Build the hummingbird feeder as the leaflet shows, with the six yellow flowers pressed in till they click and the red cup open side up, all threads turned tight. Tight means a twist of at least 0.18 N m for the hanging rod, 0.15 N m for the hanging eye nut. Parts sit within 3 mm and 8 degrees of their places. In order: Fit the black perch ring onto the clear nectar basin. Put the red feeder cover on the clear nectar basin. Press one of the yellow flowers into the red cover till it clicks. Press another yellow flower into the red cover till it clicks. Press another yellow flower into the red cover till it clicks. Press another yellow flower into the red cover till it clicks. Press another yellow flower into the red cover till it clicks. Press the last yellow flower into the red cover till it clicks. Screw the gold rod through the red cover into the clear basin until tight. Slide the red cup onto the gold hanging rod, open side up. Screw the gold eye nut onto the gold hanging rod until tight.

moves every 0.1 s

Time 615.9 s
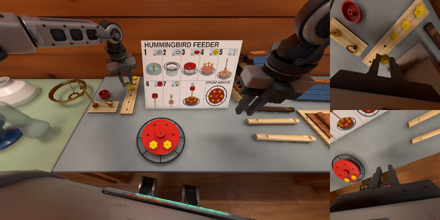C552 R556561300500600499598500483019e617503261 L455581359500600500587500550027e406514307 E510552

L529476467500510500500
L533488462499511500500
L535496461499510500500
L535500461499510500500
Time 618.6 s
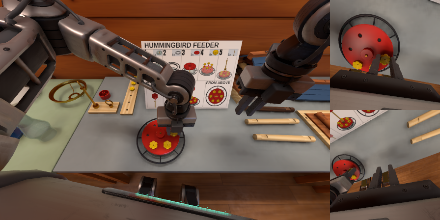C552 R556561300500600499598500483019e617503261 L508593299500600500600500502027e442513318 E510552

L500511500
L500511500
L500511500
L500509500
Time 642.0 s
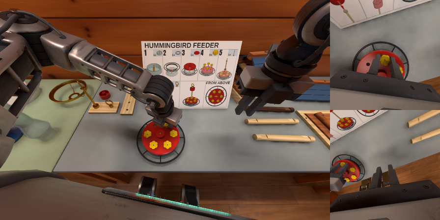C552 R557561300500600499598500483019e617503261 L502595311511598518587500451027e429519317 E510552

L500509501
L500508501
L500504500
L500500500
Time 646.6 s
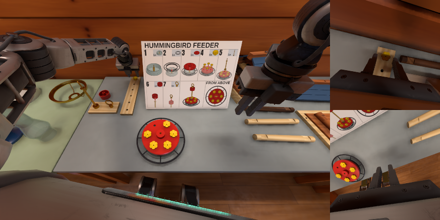C552 R556561300500600499598500483019e617503261 L451597398499591541600500501043e419528314 E510552

L503512506
L503514507
L501512505
L500507503
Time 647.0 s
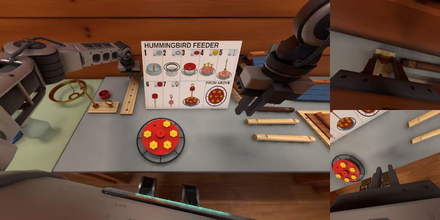C552 R556561300500600499598500483019e617503261 L452602400499591541600500501043e423531315 E510552

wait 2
L500500500500500500460
L500500500500500500460
L500500500500500500460
hold
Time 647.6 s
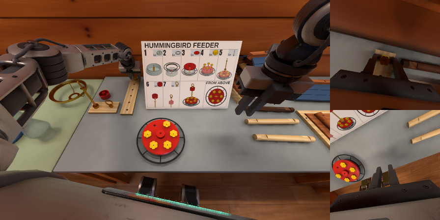C552 R556561300500600499598500483019e617503261 L452602401499591541600500501043e424532315 E510552

hold
hold
L500500500500500500473
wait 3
L500489500
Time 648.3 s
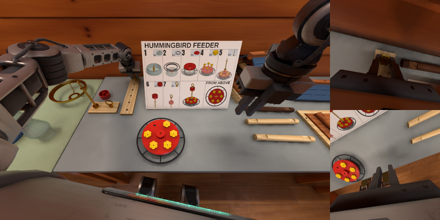C552 R556561300500600499598500483019e617503261 L452602401499591541600500501027e424532315 E510552

L500477499
L500467496e489478497
L500466489500499500500
L500475472499496500500
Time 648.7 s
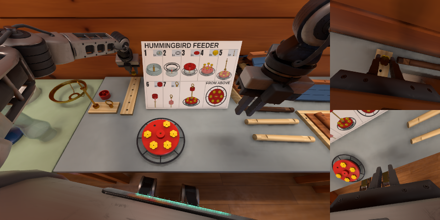C552 R556561300500600499598500483019e617503261 L452590398499591541600500502027e419524314 E510552

R500500500 L500487455499493500500
L500494446500492500500
L500496445500492499500
L501497445499492500500
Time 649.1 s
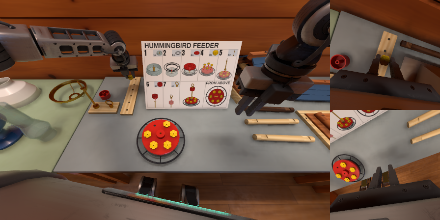C552 R557561300500600499598500483019e617503261 L452586380495591541599500511027e405518307 E510552

L502497446499492500500
L506497446499492500500
L510497446499491500500e491493492
L515497448499491500500
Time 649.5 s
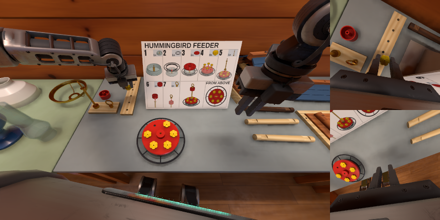C552 R557561300500600499598500483019e617503261 L455584354491591540597500524027e398516301 E510552

L520496450499491500500
L525496452499492500500
L529497455499492500500
L534497458500492500500
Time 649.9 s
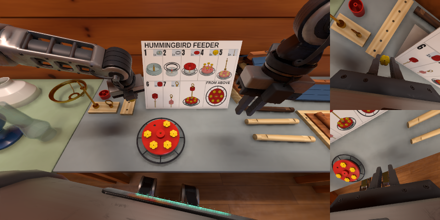C552 R557561300500600499598500483019e617503261 L465582334486592538593500536027e403514305 E510552

L537496460500492500500
L539496461499492500500e549495523
L538498464499492500500e552497520
L533506469500493500500e548502516
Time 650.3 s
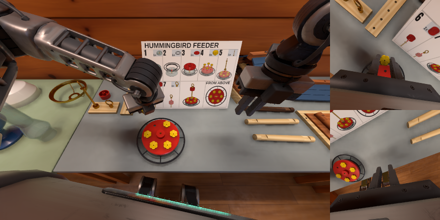C552 R556561300500600499598500483019e617503261 L481581317481591536588500547027e423512314 E510552

L526514476500494500500
L515519486
L506519495
L501512499
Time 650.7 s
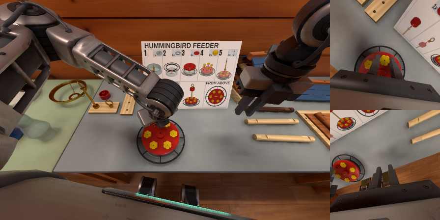C552 R556562300500600499598500483019e617503261 L488588311479591535586500551027e436517318 E510552

L500505500
hold
hold
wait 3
L499504500
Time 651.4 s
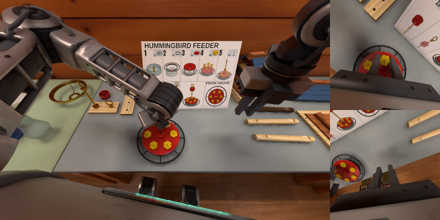C552 R557562300500600499598500483019e617503261 L488589311479591535586500551027e436518318 E510552

L499509501
L500512501
L500512500
L499511500
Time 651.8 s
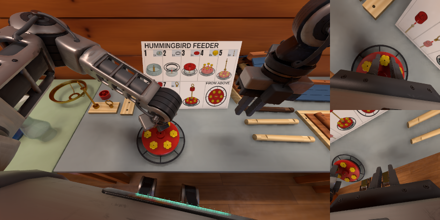C552 R557562300500600499598500483019e617503261 L488593311479591535586500551027e436520318 E510552

L499510502
L499508502
L499507502
L499503501
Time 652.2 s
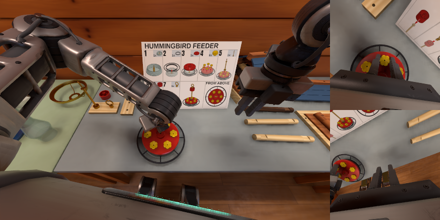C552 R557562300500600499598500483019e617504261 L488595311479591535586500551027e436521318 E510552

L500499500
L500498500
hold
hold
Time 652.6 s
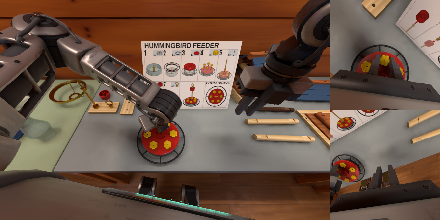C552 R557561300500600499598500483019e617503261 L488594311479591535586500551027e436521318 E510552

hold
L500499500500500500512
hold
hold
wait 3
